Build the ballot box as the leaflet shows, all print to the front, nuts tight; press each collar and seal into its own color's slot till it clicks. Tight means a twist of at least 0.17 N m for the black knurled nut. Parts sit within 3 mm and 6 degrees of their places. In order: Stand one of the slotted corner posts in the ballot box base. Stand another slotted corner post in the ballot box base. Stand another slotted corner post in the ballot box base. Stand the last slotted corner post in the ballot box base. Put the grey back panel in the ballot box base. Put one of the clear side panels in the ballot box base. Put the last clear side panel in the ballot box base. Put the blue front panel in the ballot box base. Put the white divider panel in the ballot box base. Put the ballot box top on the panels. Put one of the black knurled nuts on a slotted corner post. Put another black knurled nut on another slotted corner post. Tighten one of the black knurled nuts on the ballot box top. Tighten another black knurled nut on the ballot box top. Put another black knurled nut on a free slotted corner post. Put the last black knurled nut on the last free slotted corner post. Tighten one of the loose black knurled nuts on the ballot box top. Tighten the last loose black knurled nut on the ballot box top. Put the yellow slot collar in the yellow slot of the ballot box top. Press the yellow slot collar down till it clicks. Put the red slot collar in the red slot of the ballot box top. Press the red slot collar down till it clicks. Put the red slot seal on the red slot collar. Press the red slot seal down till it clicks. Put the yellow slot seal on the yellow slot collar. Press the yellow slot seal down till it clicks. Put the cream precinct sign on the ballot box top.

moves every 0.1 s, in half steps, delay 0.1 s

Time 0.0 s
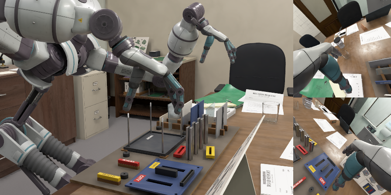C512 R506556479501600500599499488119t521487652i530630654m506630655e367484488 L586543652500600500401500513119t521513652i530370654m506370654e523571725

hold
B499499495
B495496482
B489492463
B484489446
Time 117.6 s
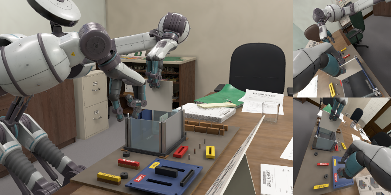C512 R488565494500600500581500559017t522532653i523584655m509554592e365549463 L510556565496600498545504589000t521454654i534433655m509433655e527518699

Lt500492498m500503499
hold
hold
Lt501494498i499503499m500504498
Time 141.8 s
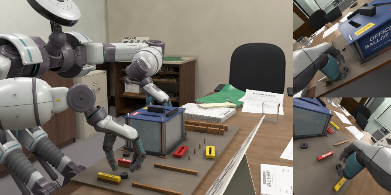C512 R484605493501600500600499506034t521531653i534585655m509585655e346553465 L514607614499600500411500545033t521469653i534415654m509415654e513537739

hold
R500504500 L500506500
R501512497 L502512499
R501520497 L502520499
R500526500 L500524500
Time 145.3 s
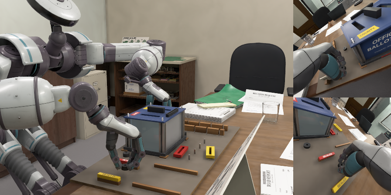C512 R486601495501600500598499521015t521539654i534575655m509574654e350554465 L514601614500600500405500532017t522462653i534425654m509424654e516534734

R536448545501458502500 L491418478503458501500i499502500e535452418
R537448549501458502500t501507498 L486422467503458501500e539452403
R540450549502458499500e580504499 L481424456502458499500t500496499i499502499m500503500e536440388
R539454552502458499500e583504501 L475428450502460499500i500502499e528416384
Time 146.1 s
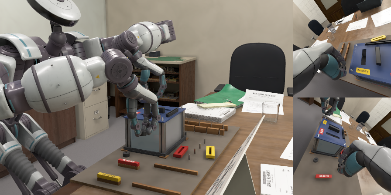C512 R501581515501600500570499571015t521539653i534575655m509574654e382556466 L507572599499600499403499476016t522462653i534426654m509425655e524503695

R543456555500458500500 L489510474500480500500e491454442
R543458555500460500500 L497516490500488500500e495476471
R542462557500460500500 L500512500e497490490
R542470557500460500500
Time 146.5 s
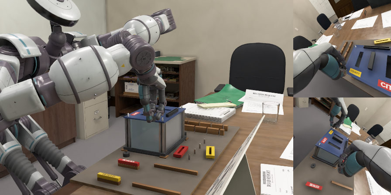C512 R509572526501600501546499589015t521539653i534575655m509574654e402555470 L505574594500600500407500464016t522462653i534426654m509425655e523496687

R535490549498464501500
R527508538498470501500
R515520522500480500500
R507518510500488500500
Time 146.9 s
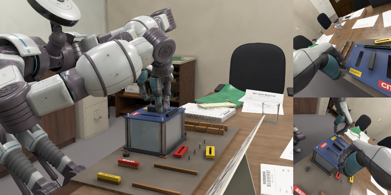C512 R515571536501600500524500597015t521539653i534575655m509574654e415556476 L505574594500600500407500464016t522462653i534426654m509425655e523496687

R500512500t501506499
R500504500t501505499m501498500
hold
hold
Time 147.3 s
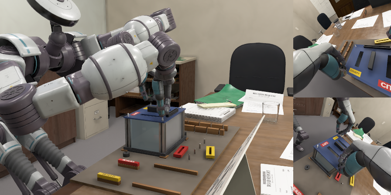C512 R516573536501600500520500598015t521539654i534574655m509574655e415557476 L505574594500600500407500464016t522462653i534426654m509425655e523496687

Rm500498499
hold
hold
R501504502 L500504500
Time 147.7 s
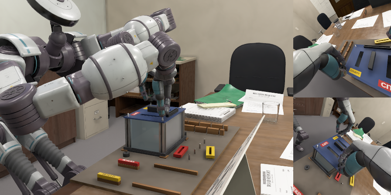C512 R516573536501600500521500598015t521539654i534574655m509574655e415557476 L505574594500600500407500464016t522462653i534426654m509425655e523496687

R503510501 L502510499
L502510499
L500508500
Rt502506499 L500506500
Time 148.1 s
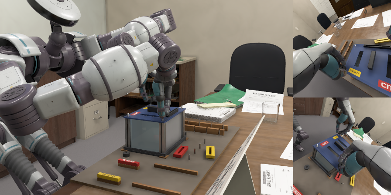C512 R516574536501600500521500598015t521539654i534574655m509574655e415558476 L505576594500600500407500464016t522462653i534426654m509425655e523497686

L500506500
L500506500
L500508500
L500508500
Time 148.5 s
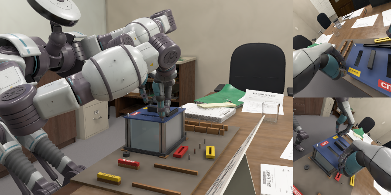C512 R516574536501600500521500598015t522539654i534574655m509574655e416558476 L505577594500600500407500464016t522462653i534426654m509425655e524498686

L500506500
hold
L500502500
hold
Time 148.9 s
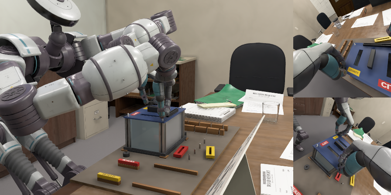C512 R516574536501600500521500598015t522539654i534574655m509574655e416558476 L505578594500600500407500464016t522462653i534426654m509425655e524499686

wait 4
R500502500
R500504500
R500506500
R500506500
R500508500
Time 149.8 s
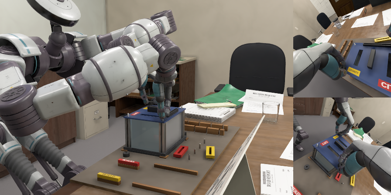C512 R516575536501600500521500598015t522539654i534574655m509574655e415558476 L505578594500600500407500464016t522462653i534426654m509425655e524499686

R500508500
R500508500
R500506500
R500504500
